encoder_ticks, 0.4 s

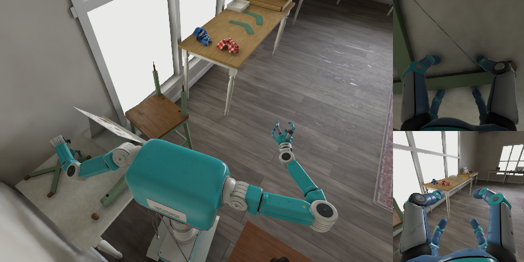R joints -9 97 3 127 153 23 74, 501 -398 380, 97 26 0, 18 -68 -71, 73, tips 0 -43 123, 43 0 123, 0 43 123, -43 0 123. L joints -31 52 51 63 -122 87 -72, 20 796 17, 0 0 -100, 98 -20 0, 88, tips 0 51 123, 50 0 123, 0 -50 123, -51 0 123. Torso joints 403. Base. Camera -384 -238 1302, 58 22 -78, 37 -93 1
1946,3149,2077,3495,3794,2307,2890,73,0,-43,123,43,0,123,0,43,123,-43,0,123,1692,2635,2629,2766,660,3044,1226,88,0,51,123,50,0,123,0,-50,123,-51,0,123,403,0,0,2048

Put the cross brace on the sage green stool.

1947,3149,2076,3495,3794,2306,2890,73,0,-43,123,43,0,123,0,43,123,-43,0,123,1659,2655,2657,2803,687,3084,1249,87,0,50,123,51,0,123,0,-49,124,-51,0,123,403,0,0,2048
